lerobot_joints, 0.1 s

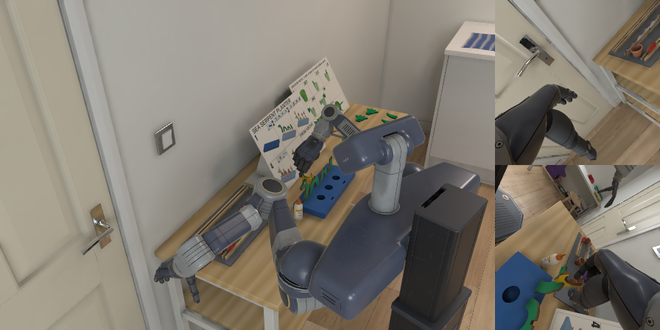R joints 51 76 -53 54 101 -104 -103, 549 -332 913, 27 14 -95, -22 97 8, 10, tips 15 29 124, 15 65 125, 6 43 74, -10 40 66, -21 39 59. L joints -26 98 76 121 -67 -101 -91, 398 339 951, 0 0 -100, -100 0 0, 96, tips 15 12 123, 21 -106 124, 4 -106 125, -13 -107 122, -28 -104 102. Torso joints 467. Base. Camera -373 765 1891, 63 -55 -55, -69 -72 -5
{"right_j1.pos": 51.0, "right_j2.pos": 75.7, "right_j3.pos": -53.4, "right_j4.pos": 53.6, "right_j5.pos": 101.2, "right_j6.pos": -103.8, "right_j7.pos": -102.7, "right_grip.pos": 10, "right_thumb_x.pos": 14.6, "right_thumb_y.pos": 29.4, "right_thumb_z.pos": 124.5, "right_index_x.pos": 15.4, "right_index_y.pos": 64.5, "right_index_z.pos": 125.3, "right_middle_x.pos": 6.3, "right_middle_y.pos": 43.4, "right_middle_z.pos": 74.1, "right_ring_x.pos": -9.7, "right_ring_y.pos": 40.3, "right_ring_z.pos": 66.0, "right_little_x.pos": -21.3, "right_little_y.pos": 39.4, "right_little_z.pos": 59.3, "left_j1.pos": -26.0, "left_j2.pos": 97.7, "left_j3.pos": 76.0, "left_j4.pos": 121.5, "left_j5.pos": -66.5, "left_j6.pos": -100.5, "left_j7.pos": -91.3, "left_grip.pos": 100, "left_thumb_x.pos": 15.1, "left_thumb_y.pos": 12.0, "left_thumb_z.pos": 123.1, "left_index_x.pos": 21.1, "left_index_y.pos": -105.7, "left_index_z.pos": 124.2, "left_middle_x.pos": 4.0, "left_middle_y.pos": -106.2, "left_middle_z.pos": 125.3, "left_ring_x.pos": -12.5, "left_ring_y.pos": -106.9, "left_ring_z.pos": 121.6, "left_little_x.pos": -28.1, "left_little_y.pos": -104.4, "left_little_z.pos": 102.2, "t1.pos": 467.1, "forward.pos": 0.0, "left.pos": 0.0, "turn_left.pos": 0.0}

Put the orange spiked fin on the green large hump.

{"right_j1.pos": 50.9, "right_j2.pos": 78.5, "right_j3.pos": -53.6, "right_j4.pos": 53.1, "right_j5.pos": 103.5, "right_j6.pos": -104.7, "right_j7.pos": -101.1, "right_grip.pos": 10, "right_thumb_x.pos": 14.6, "right_thumb_y.pos": 29.4, "right_thumb_z.pos": 124.5, "right_index_x.pos": 15.3, "right_index_y.pos": 64.2, "right_index_z.pos": 125.3, "right_middle_x.pos": 5.8, "right_middle_y.pos": 43.6, "right_middle_z.pos": 74.5, "right_ring_x.pos": -9.7, "right_ring_y.pos": 40.3, "right_ring_z.pos": 65.7, "right_little_x.pos": -20.9, "right_little_y.pos": 39.5, "right_little_z.pos": 59.1, "left_j1.pos": -26.0, "left_j2.pos": 97.7, "left_j3.pos": 76.0, "left_j4.pos": 121.5, "left_j5.pos": -66.6, "left_j6.pos": -100.5, "left_j7.pos": -91.3, "left_grip.pos": 100, "left_thumb_x.pos": 15.1, "left_thumb_y.pos": 12.0, "left_thumb_z.pos": 123.1, "left_index_x.pos": 21.1, "left_index_y.pos": -105.7, "left_index_z.pos": 124.2, "left_middle_x.pos": 4.0, "left_middle_y.pos": -106.2, "left_middle_z.pos": 125.3, "left_ring_x.pos": -12.5, "left_ring_y.pos": -106.9, "left_ring_z.pos": 121.6, "left_little_x.pos": -28.1, "left_little_y.pos": -104.4, "left_little_z.pos": 102.2, "t1.pos": 466.9, "forward.pos": -0.1, "left.pos": -0.2, "turn_left.pos": 0.0}
